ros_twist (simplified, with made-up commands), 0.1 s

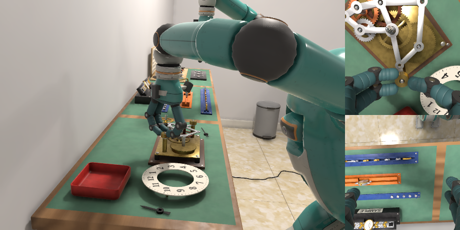R 416 -338 212, 0 0 -100, 0 100 0, 126, tips 0 -75 146, 12 74 147, -12 74 147. L 507 152 67, 0 -1 -100, -71 70 -1, 12, tips 0 16 129, 12 -13 131, -12 -13 131. Base. Camera 445 903 355, 6 -95 -30, -100 -8 5

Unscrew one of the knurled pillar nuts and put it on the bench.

right_twist: {linear: {x: 0.000, y: 0.000, z: 0.000}, angular: {x: 0.00, y: 0.00, z: 0.00}}
right_gripper: {position: 0.126}
right_thumb: {thumb_x: 0.000, thumb_y: 0.000, thumb_z: 0.000}
right_index: {index_x: 0.000, index_y: 0.000, index_z: 0.000}
right_middle: {middle_x: 0.000, middle_y: 0.000, middle_z: 0.000}
left_twist: {linear: {x: 0.000, y: 0.000, z: 0.000}, angular: {x: 0.00, y: -0.01, z: 1.73}}
left_gripper: {position: 0.000}
left_thumb: {thumb_x: 0.000, thumb_y: 0.000, thumb_z: 0.000}
left_index: {index_x: 0.000, index_y: 0.000, index_z: 0.000}
left_middle: {middle_x: 0.000, middle_y: 0.000, middle_z: 0.000}
cmd_vel: {linear: {x: 0.000, y: 0.000}, angular: {z: 0.00}}
